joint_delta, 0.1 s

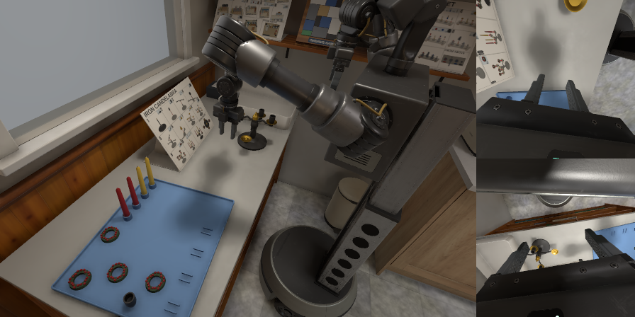R joints 153 3 -83 124 -47 52 -138, 210 14 462, 0 0 -100, -26 97 0, 110. L joints 118 20 -127 107 -57 18 -95, 513 181 214, 0 -1 -100, -100 -2 0, 43. Torso joints 766. Base. Camera 73 863 766, 37 -67 -64, -84 -54 8

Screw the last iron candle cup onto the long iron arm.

R500499500500500500500500 L475563512482457478516500 B500500500
